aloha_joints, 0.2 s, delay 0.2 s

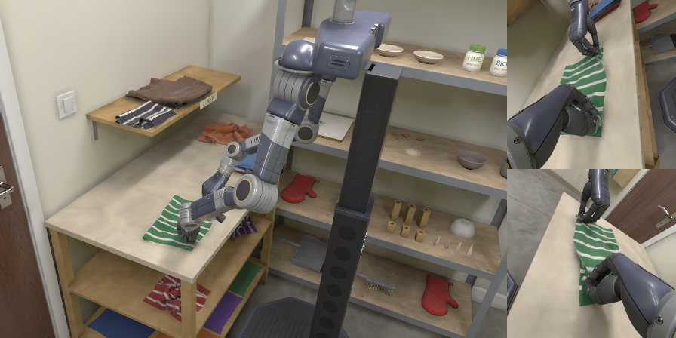R joints -20 14 10 44 46 -45 -89, 424 -15 822, 2 4 -100, 36 93 4, 0, tips 15 42 122, 21 50 125, 4 53 124, -13 48 122, -28 49 109. L joints 73 32 -110 53 98 -34 -93, 393 209 822, 2 -3 -100, -53 85 -4, 0, tips 14 -41 122, 20 -54 125, 4 -53 124, -13 -49 122, -28 -51 109. Torso joints 842. Base. Camera -207 1261 1837, 30 -81 -50, -92 -39 7
[1.280, 0.556, -1.920, 0.924, 1.708, -0.593, -1.615, 0.00, 0.014, -0.041, 0.122, 0.020, -0.054, 0.125, 0.004, -0.053, 0.124, -0.013, -0.049, 0.122, -0.028, -0.051, 0.109, -0.348, 0.250, 0.174, 0.766, 0.798, -0.786, -1.550, 0.00, 0.015, 0.042, 0.122, 0.021, 0.050, 0.125, 0.004, 0.053, 0.124, -0.013, 0.048, 0.122, -0.028, 0.049, 0.109, 0.842, 0.000, 0.000, 0.000]

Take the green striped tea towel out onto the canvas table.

[1.272, 0.551, -1.910, 0.913, 1.711, -0.592, -1.624, 0.00, 0.016, -0.047, 0.120, 0.020, -0.048, 0.123, 0.004, -0.053, 0.124, -0.013, -0.049, 0.122, -0.028, -0.051, 0.109, -0.342, 0.254, 0.176, 0.752, 0.803, -0.783, -1.565, 0.00, 0.016, 0.047, 0.120, 0.021, 0.046, 0.123, 0.004, 0.051, 0.123, -0.013, 0.048, 0.122, -0.028, 0.049, 0.109, 0.842, 0.000, 0.000, 0.000]
